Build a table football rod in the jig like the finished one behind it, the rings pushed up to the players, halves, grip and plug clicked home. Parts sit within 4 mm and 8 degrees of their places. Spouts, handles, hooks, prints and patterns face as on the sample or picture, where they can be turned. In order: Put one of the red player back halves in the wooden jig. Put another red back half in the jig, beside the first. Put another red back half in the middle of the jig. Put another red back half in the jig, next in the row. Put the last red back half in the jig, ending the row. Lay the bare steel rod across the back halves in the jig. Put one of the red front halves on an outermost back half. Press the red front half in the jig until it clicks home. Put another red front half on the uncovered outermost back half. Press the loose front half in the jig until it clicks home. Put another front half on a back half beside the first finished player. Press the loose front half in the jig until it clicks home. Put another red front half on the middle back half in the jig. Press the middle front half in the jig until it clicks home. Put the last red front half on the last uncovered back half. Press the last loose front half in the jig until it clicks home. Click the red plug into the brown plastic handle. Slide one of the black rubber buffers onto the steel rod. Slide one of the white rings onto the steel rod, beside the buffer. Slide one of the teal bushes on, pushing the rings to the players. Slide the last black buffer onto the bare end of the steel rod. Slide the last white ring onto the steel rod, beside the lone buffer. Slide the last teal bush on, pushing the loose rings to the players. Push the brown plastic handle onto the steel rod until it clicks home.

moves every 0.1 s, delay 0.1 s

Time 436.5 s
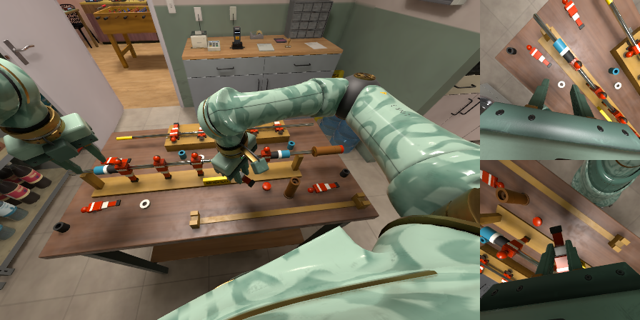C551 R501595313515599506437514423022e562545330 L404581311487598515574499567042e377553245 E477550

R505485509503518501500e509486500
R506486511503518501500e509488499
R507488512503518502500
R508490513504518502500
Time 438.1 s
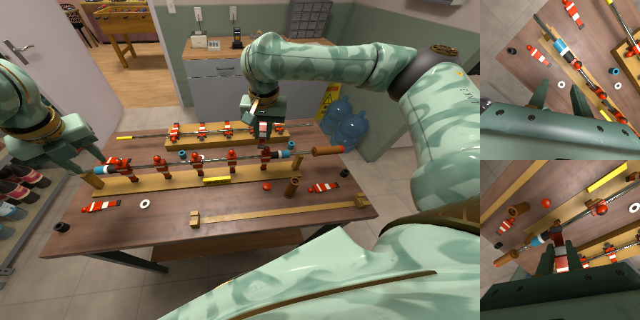C551 R518584342510599509404507527022e584533325 L404581311487598515574499567042e377553245 E477550

R513499522503518502500
R512499521503519503500
R512498521502519503500
R512498521502518503500
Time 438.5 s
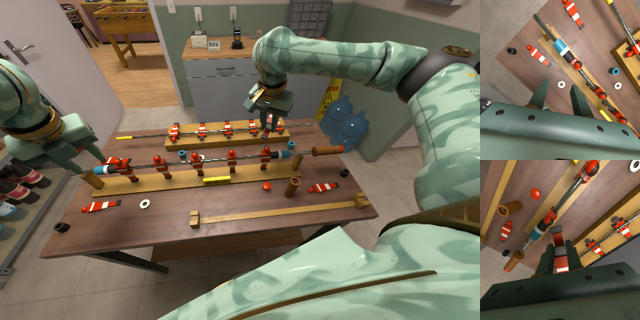C551 R524584351509599510415502553022e588533323 L404581311487598515574499567042e377553245 E477550

R512498521503518503500
R513498521503519503500
R513498521502518503500
R512498521502518503500
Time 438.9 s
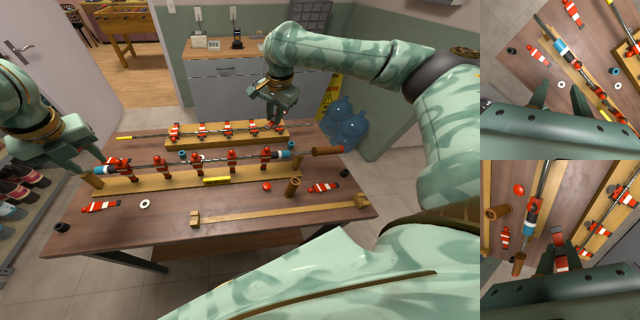C551 R529583360507599511433497574022e590533322 L404581311487598515574499567042e377553245 E477550

R512498522503519503500
R512498522503519503500
R513498521502518503500
R513499521502518503500
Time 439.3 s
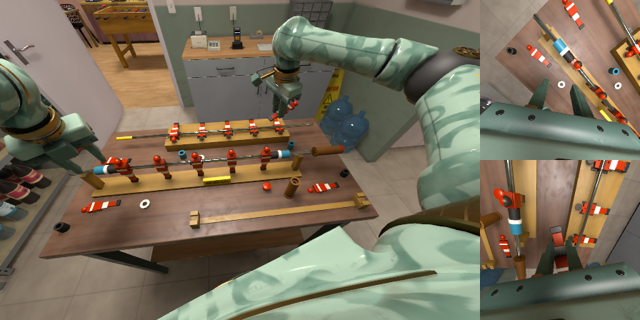C551 R534582370506599512456491590022e590533322 L404581311487598515574499567042e377553245 E477550

R513499521502519503500
R512498521502519503500
R512498521502518503500
R512498521502518503500
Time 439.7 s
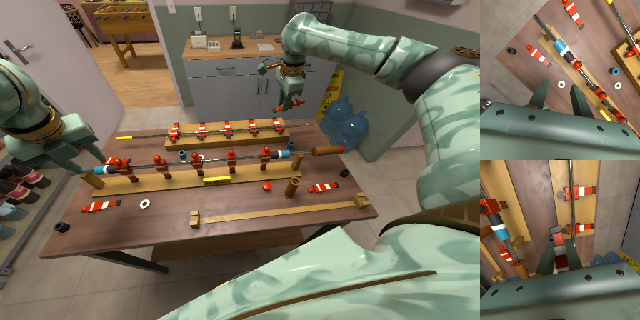C551 R540582379505599513484488598022e589533323 L404581311487598515574499567042e377553245 E477550

R512498522502519503500
R512498522503519504500
R512499521503518504500
R512499520502518503500
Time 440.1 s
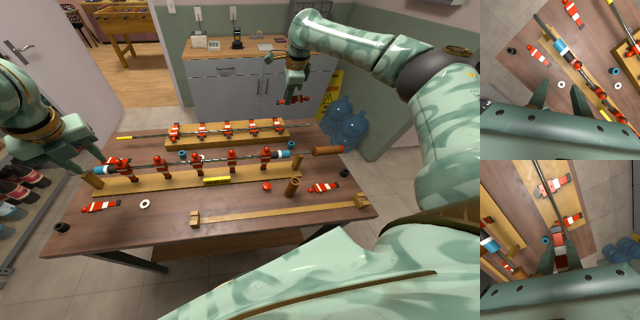C551 R545582389503599514512485598022e587533324 L404581311487598515574499567042e377553245 E477550

R511501519501519503500
R511503518501519504500
R510505516502518504500
R509506514502518503500
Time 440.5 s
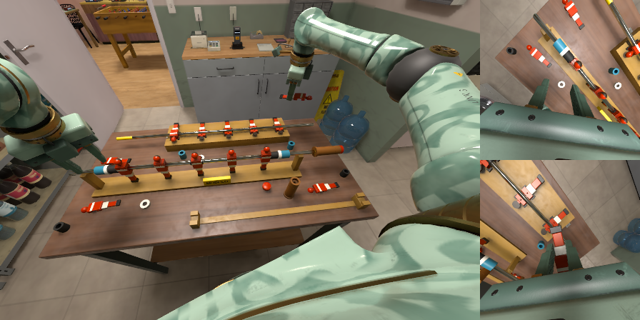C551 R550582397502599515539485591022e583533325 L404581311487598515574499567042e377553245 E477550

R507508512502518503500
R506510511501519504500
R505513509501519504500
R504514508501518504500
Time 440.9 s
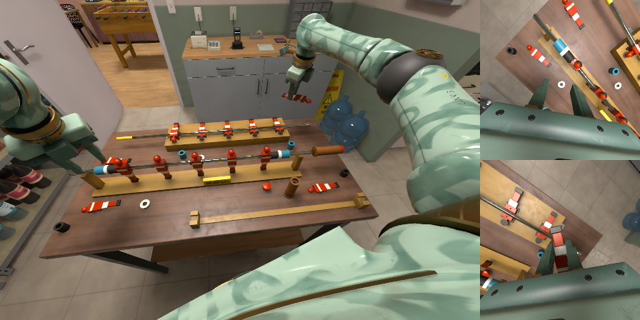C551 R554586403501599516564487576022e579535327 L404581311487598515574499567042e377553245 E477550

R504517506502518504500
R503519504501519504500
R502520502501519504500
R500522501501518504500
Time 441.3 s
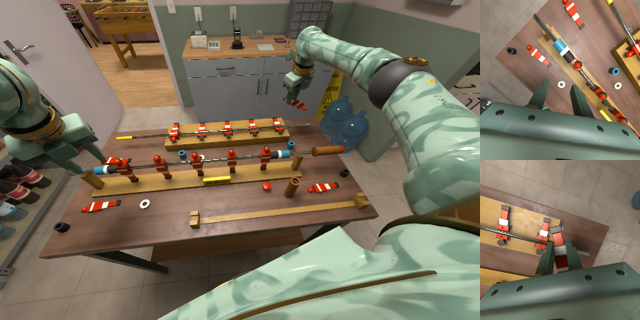C551 R555593406500598518583490555022e577539327 L404581311487598515574499567042e377553245 E477550

R500523500501518504500
R500524500501518504500
R500523500501517504500
R500521499500516504500
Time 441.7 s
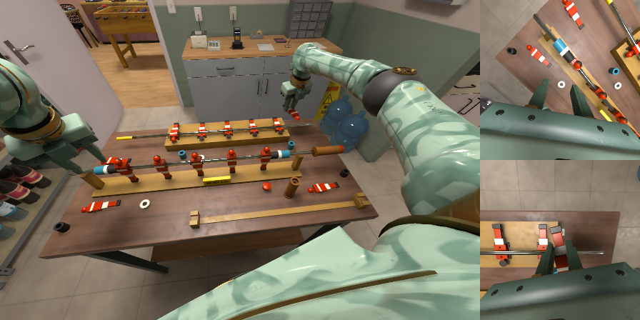C551 R555604407499598519595495530022e577543327 L404581311487598515574499567042e377553245 E477550

R500516499500513503500
R500511500500508502500e498501499
R501505500500504501500
hold
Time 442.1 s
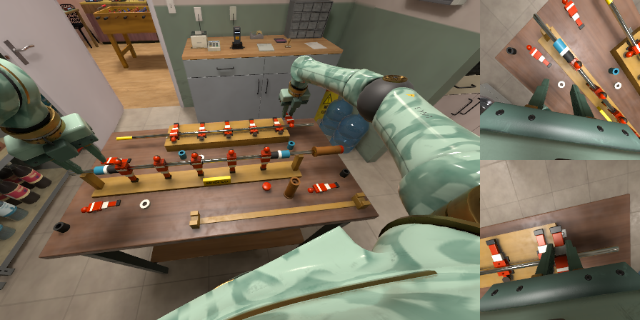C551 R555611406499598519599499511022e576546327 L404581311487598515574499567042e377553245 E477550

R500499499
hold
hold
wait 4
R493500498500500501500
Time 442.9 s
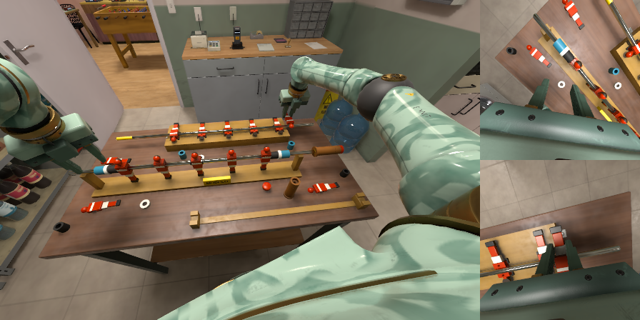C551 R555612407498598519599500510022e576546327 L404581311487598515574499567042e377553245 E477550

R486502497
R480503497
R477503497500499500500
R482504497
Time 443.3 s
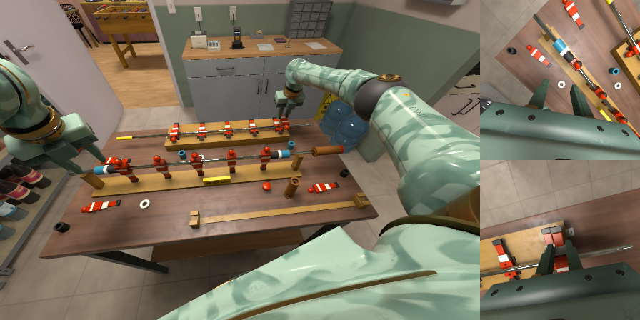C551 R549613406498598519599500510022e575546328 L404581311487598515574499567042e377553245 E477550

R489504497
R495504498500500501500
R498503499
R500502500
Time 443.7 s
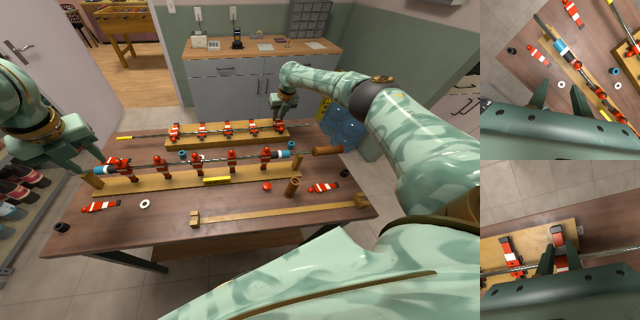C551 R544615405497598519599501511022e572547328 L404581311487598515574499567042e377553245 E477550

hold
hold
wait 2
R500500499500499499500
R500501499
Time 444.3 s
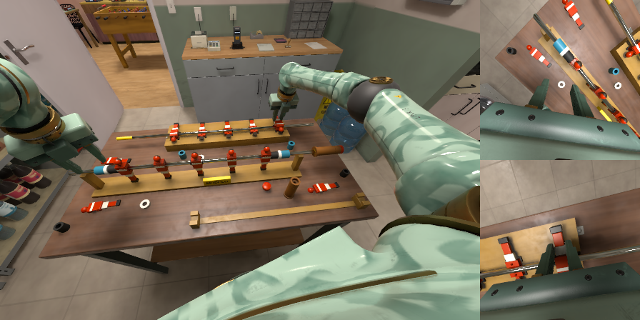C551 R544615405497598519599501511022e572547328 L404581311487598515574499567042e377553245 E477550

R500502499
R500503500
R500503500
R500503500500500500512
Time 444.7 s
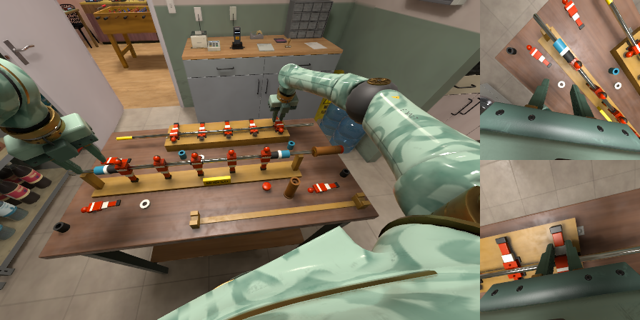C551 R544616405498598519599500512022e571548328 L404581311487598515574499567042e377553245 E477550

hold
hold
hold
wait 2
R500492499
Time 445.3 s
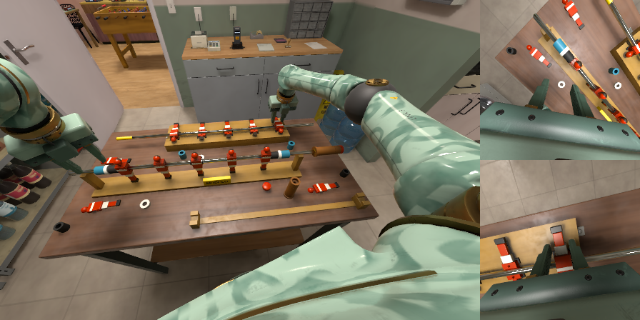C551 R544617405498598519599500512034e571548328 L404581311487598515574499567042e377553245 E477550

R500486498
R501487494
R502492489500500500473
R502497485
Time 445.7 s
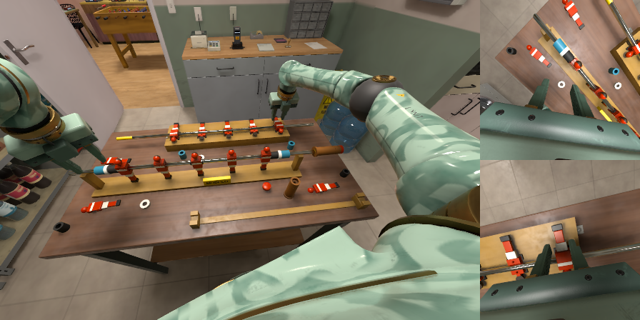C551 R544613404498598519599500512034e574546328 L404581311487598515574499567042e377553245 E477550

R502499483
R501503488
R501505495
R500508499
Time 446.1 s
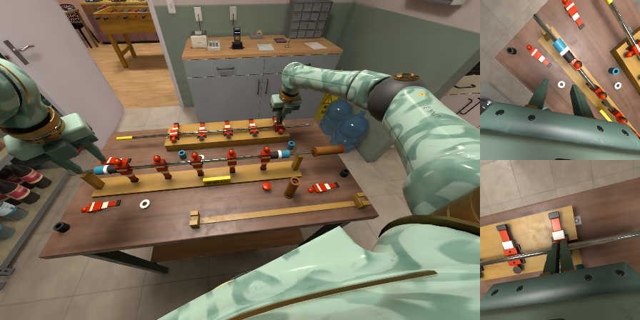C551 R545613398498598519599500512005e581545326 L404581311487598515574499567042e377553245 E477550

R500509500
R500512500
R500518500
R500523499
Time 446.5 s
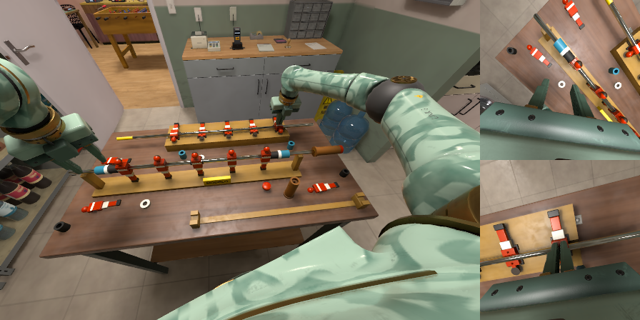C551 R545615399497598520599500512005e581546327 L404581311487598515574499567042e377553246 E477550

R501527499
R501528500
R501503503499500500500
hold
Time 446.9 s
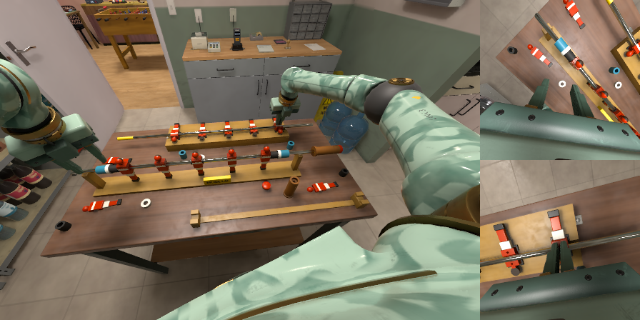C551 R545615400497598521599500512005e580547328 L405581312487598516574499567042e377553247 E477550

hold
hold
R500503500
R500502501
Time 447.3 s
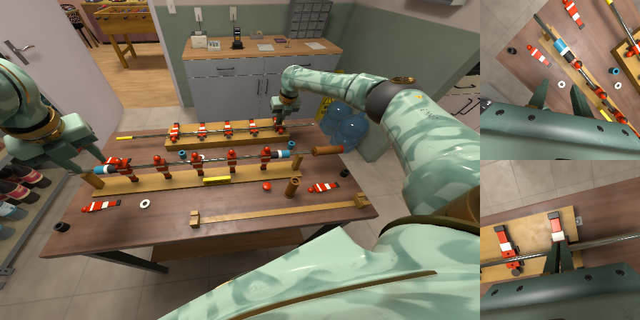C551 R545615399497598520599500511005e581546326 L405580311487598515574499567042e377553246 E477550

R500501500
R500500500
hold
R500497500
R500496500
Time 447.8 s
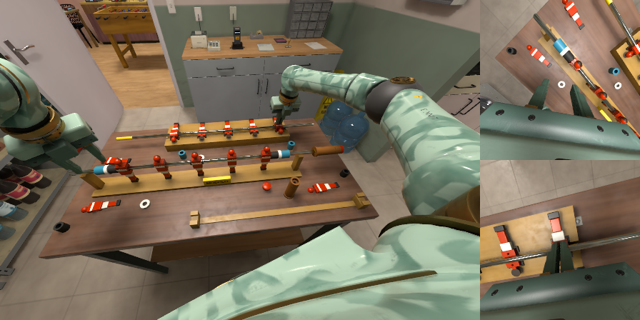C551 R545615399497598520599500512005e581546326 L404581311487598515574499567042e377553245 E477550

hold
R500498499
hold
hold
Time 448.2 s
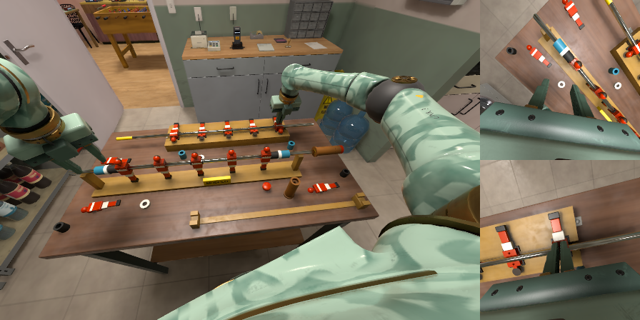C551 R545613399497598520599500512005e581546326 L404581311487598515574499567042e377553245 E477550

R501506499500501500500
R501510499499501500500
R500503499
R500497500499500500530
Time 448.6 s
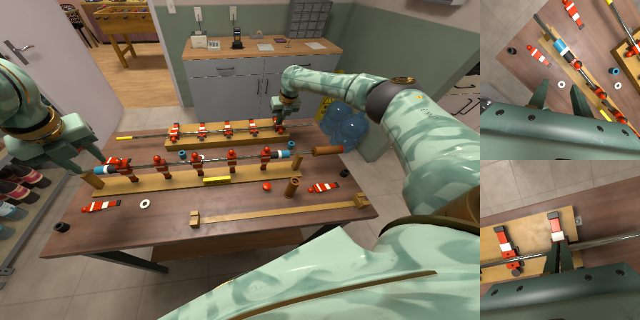C551 R545615399497598520599501511005e581547326 L404581311487598515574499567042e377553245 E477550

R500495504
R499494507
R498498512
R498503516
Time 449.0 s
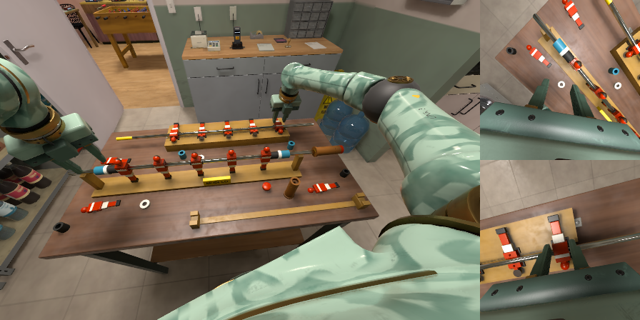C551 R545613400497598519599501511035e579546327 L404581311487598515574499567042e377553245 E477550

R499509511
R500511504
R501507500
R500502499
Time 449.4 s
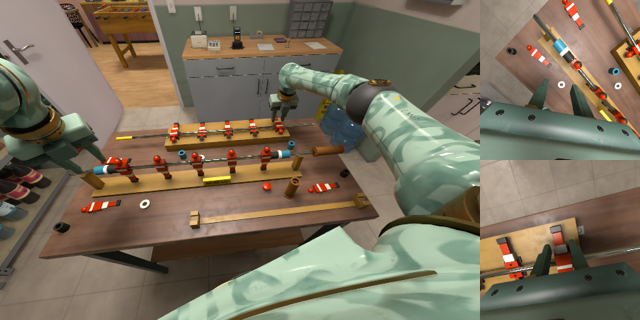C551 R545616405497598519599501511035e572549328 L405581311487598515574499567042e377553245 E477550

hold
R500500500500500499480
hold
hold
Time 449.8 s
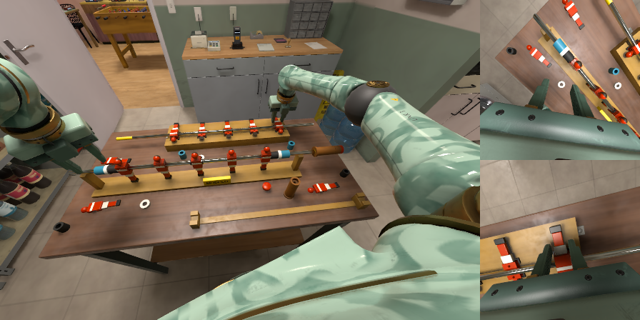C551 R544617405498598519599500511023e571549328 L404581311487598515574499567042e377553245 E477550

hold
R500499499
R500498499500500500490
R500496500
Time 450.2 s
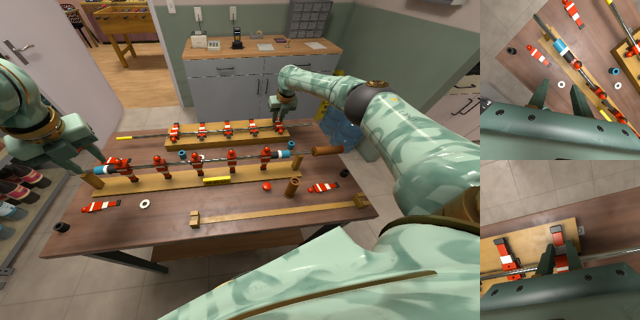C551 R544617405498598519599500511022e571549328 L404581311487598515574499567042e377553245 E477550

hold
hold
hold
R500501499
R500502499500500500513
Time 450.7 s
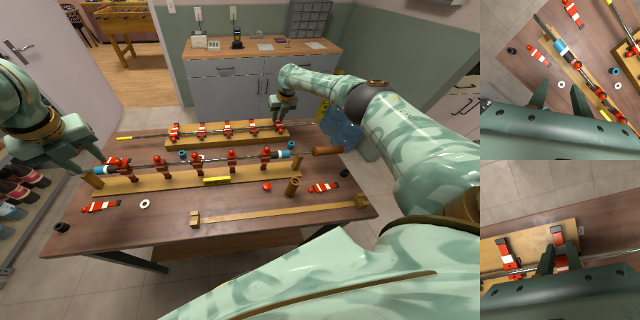C551 R544616405498598519599500511022e571549328 L404581311487598515574499567042e377553245 E477550

R500502500
R500500500
hold
hold
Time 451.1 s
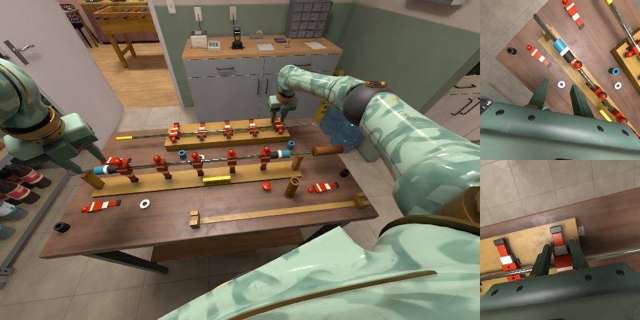C551 R544617405498598519599500511035e570549328 L404581311487598515574499567042e377553245 E477550

hold
R500490499 L498503499500497499493
R500478498 L496507498500494497500
R498467490 L492512497500490495500
R496460480e528475494 L490516497500487494500
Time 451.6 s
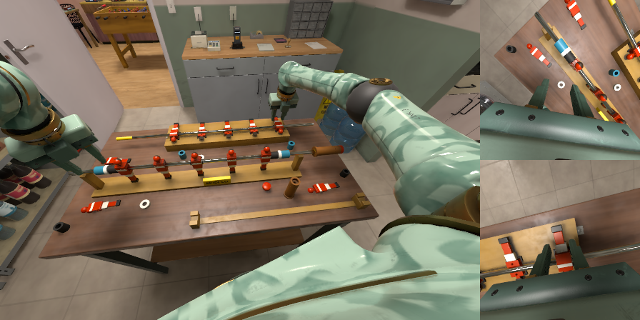C551 R544613405498598519599500511035e572547328 L404582311488598515571498570042e377554244 E477550

R494460468 L489518497500485494500
R491464459 L488519496500484493500
R490468454 L488519496499484493500
R490470453 L488519497499484493500
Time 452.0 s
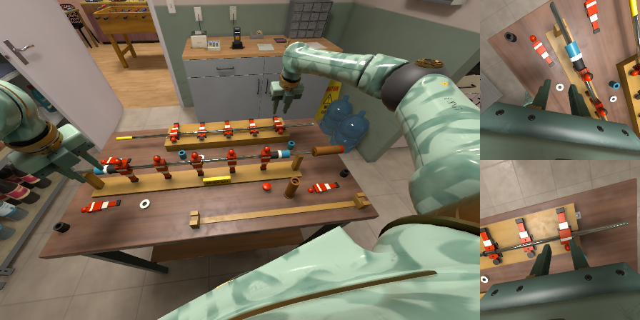C551 R541597393498598520599500511035e586537324 L399590310495599512554492584035e376558240 E477550

R490472454 L488519497499484494500
R491474457 L488519497498483494500
R493480466 L489519497498483493500
R495486477 L489519497498484493500
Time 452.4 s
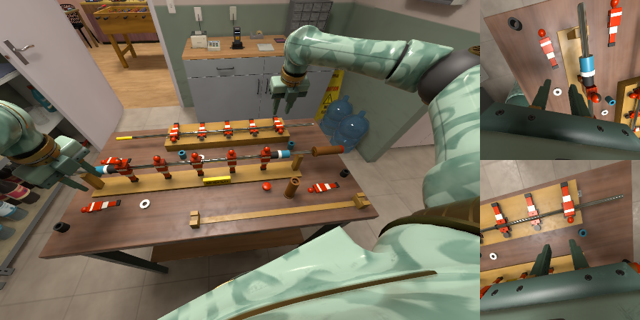C551 R537584374498598520599500511035e595531319 L394598309502600510531490595035e375562236 E477550

R497493488 L489520497497484494500
L489519497497484494500
R500500499 L490519497497484494500
L491520497496484495500
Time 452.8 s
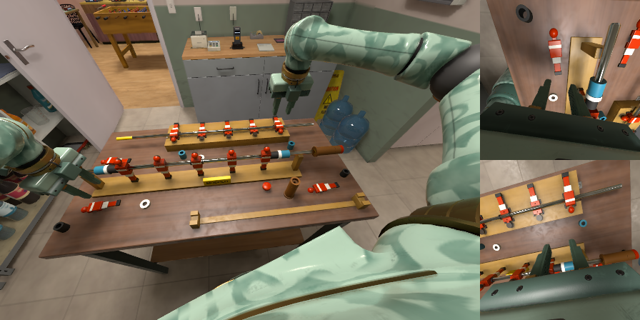C551 R535581368498598519599500511035e597529318 L389607308510599507506492600035e375565233 E477550

L494519497496485495500
L496517498497486495500
L497514499497489496500
L499510499498493498500
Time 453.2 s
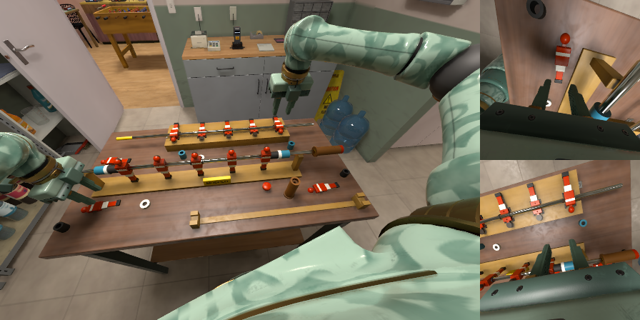C551 R535581368498598519599500511035e597529318 L386614307516599505485498599035e376568232 E477550

L500504499499497499500
L500500500500499500500
L500499500
hold
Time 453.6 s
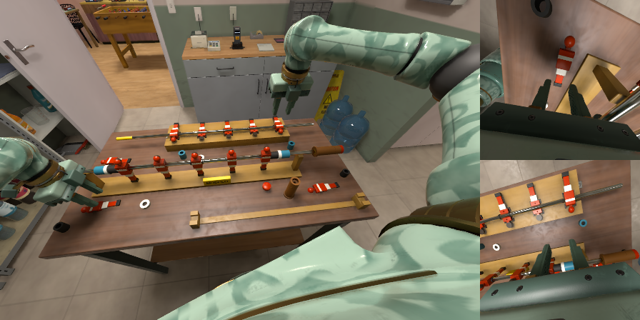C551 R535581368498598519599500511035e597529318 L385618307519598504476501597035e376569232 E477550

hold
L501509499
L502518499500501501500e506512500
L502522500
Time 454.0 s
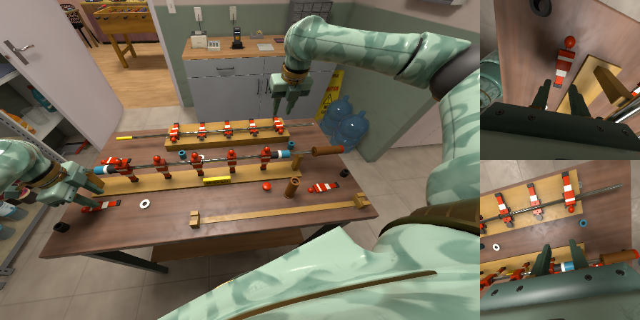C551 R535581368498598519599500511035e597529318 L385621306519598504476501597035e376569232 E477550

L501522500
L500517500
L500510499
L501504499
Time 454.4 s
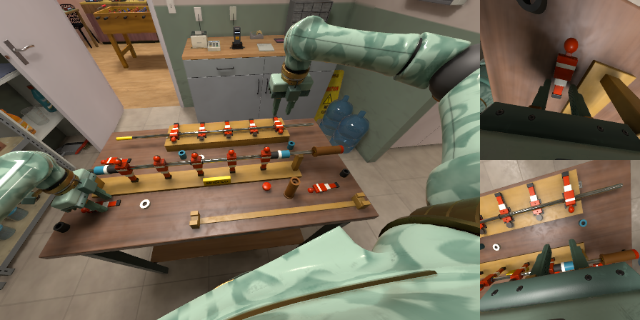C551 R535581368498598519599500511035e597529318 L386629307518598504477501597035e379574233 E477550

hold
hold
L500499500500500501479
hold
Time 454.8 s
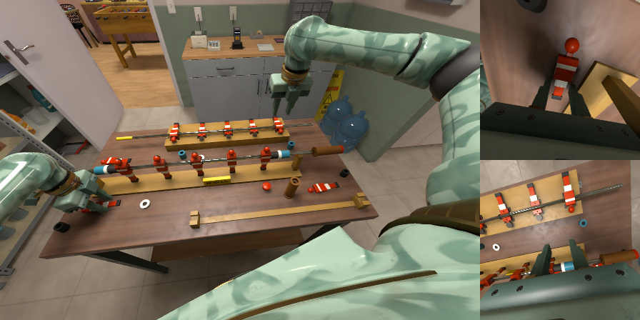C551 R535581368498598519599500511035e597529318 L386630307518598504477501597033e379575232 E477550

hold
hold
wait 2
L500490499
L500479499
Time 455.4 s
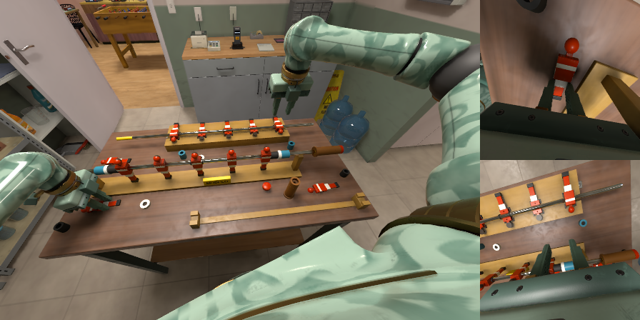C551 R535581368498598519599500511035e597529318 L386629307517598504477501597023e379575232 E477550

L499465500
L500453500
L500446500
L500445500
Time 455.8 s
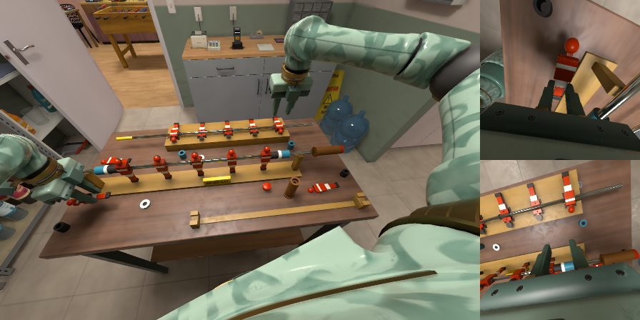C551 R535581368498598519599500511035e597529318 L386613307517598504477500597023e376568232 E477550

L499446500
L500448500
L500458499
L500470499
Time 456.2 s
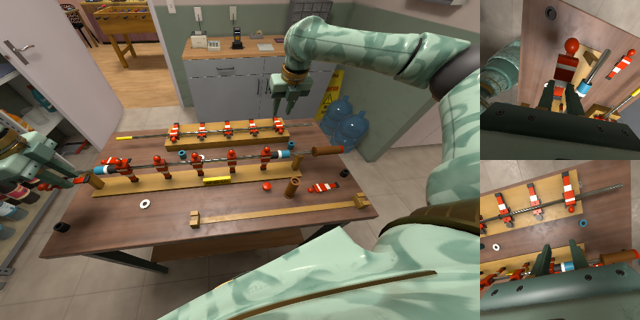C551 R535581368498598519599500511035e597529318 L386590307517598504477500597023e373556235 E477550

L500485500
L500495500
hold
hold
B500500497
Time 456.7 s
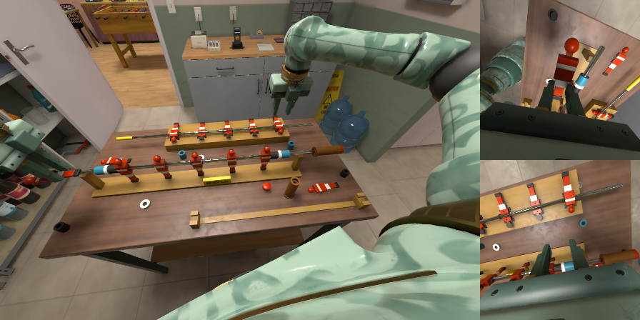C551 R535581368498598519599500511035e597529318 L386585307518598504477500597023e372551235 E477550

B500500487
B500500474
B500500460
B500500448
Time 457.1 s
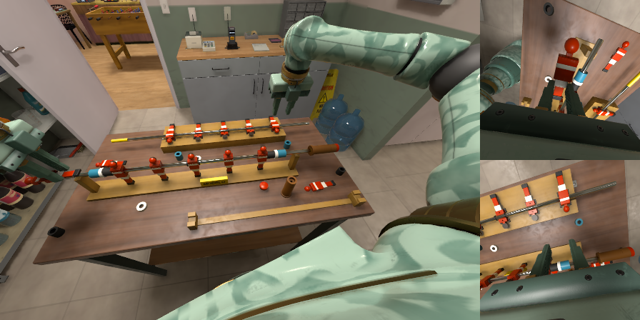C551 R535581368498598519599500511035e598529317 L386585307518598504477500597023e373551237 E477550

B500501439
B500501432
L500499499 B500501427
B500500425
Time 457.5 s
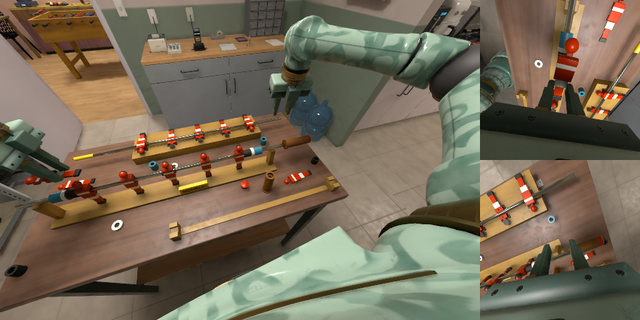C551 R535581368498598519599500511035e597529318 L386585307518598504477500597023e372551236 E477550

B500500426
B500500428
B500501434
B500501444
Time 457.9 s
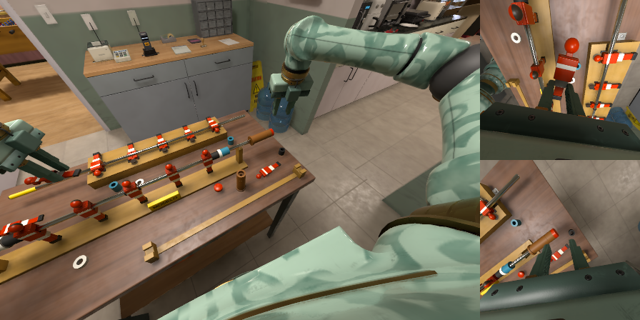C551 R535581368498598519599500511035e597529318 L386585307517598504477501597023e372551235 E477550

B500500454
B500500466
B500500480
hold
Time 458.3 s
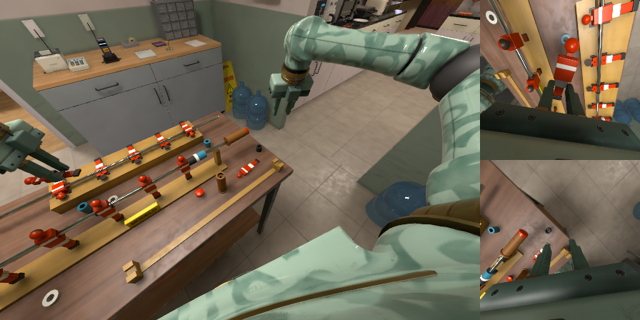C551 R535581368498598519599500511035e597529318 L386585307517598504477500597023e372551235 E477550

hold
hold
hold
hold
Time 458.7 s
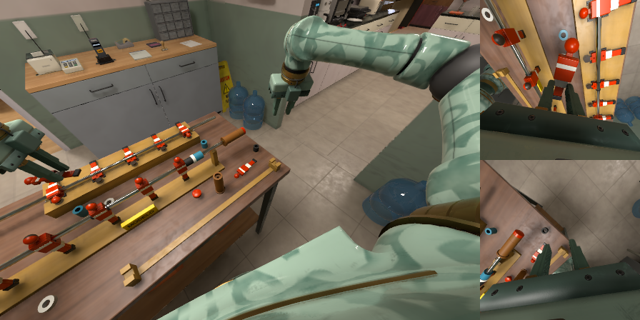C551 R535581368498598519599500511035e597529318 L386585307518598504477500597023e372551235 E477550

E504500
E523500
E553500
E588500
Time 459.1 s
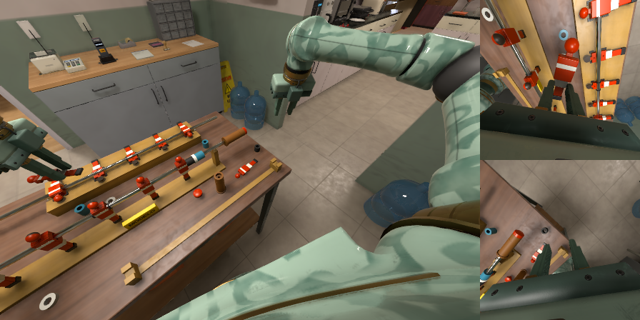C551 R539581367499598519600500508035e599529316 L388585309518598503479500598023e372551239 E478550

E614500
E628500
E625500
E605500
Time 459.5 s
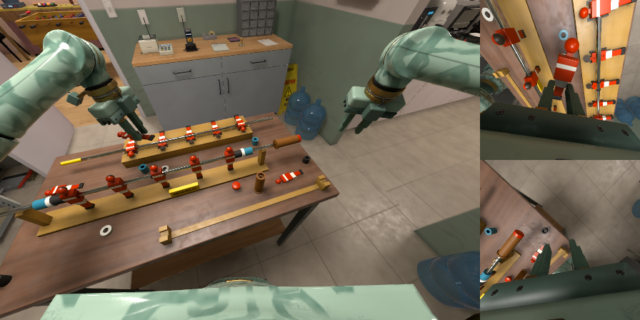C551 R592581338506598518594500466035e626529267 L431585348517598496521500598023e387551290 E503550

E572500
hold
hold
hold
